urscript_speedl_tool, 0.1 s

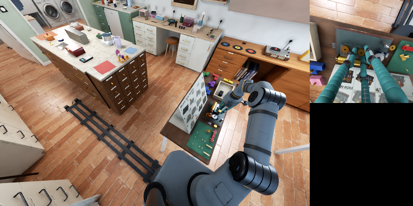R 552 757 444, 0 100 0, 33 0 -94, 30. Base. Camera 821, 0 82 57, 100 0 0

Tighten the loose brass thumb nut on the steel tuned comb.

speedl(in_tool([-0.002, -0.010, 0.000, 0.00, -0.01, 0.85]), a=5)
rq_move(214)
set_base([0.000, 0.000, 0.00])
